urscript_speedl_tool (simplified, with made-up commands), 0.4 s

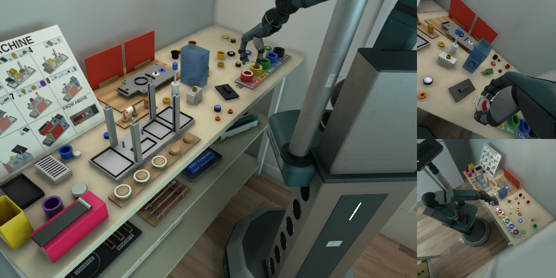R 181 498 968, 10 99 -12, -68 16 72, 34, tips 15 22 124, 24 71 125, 6 71 125. Base. Camera 1471, 4 66 75, 100 -7 0

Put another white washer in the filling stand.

speedl(in_tool([-0.221, 0.074, 0.027, -0.31, 0.04, 0.56]), a=5)
rq_move(203)
set_thumb([0.000, 0.000, 0.000])
set_index([0.000, 0.000, 0.000])
set_middle([0.000, 0.000, 0.000])
set_base([0.000, 0.000, 0.000])
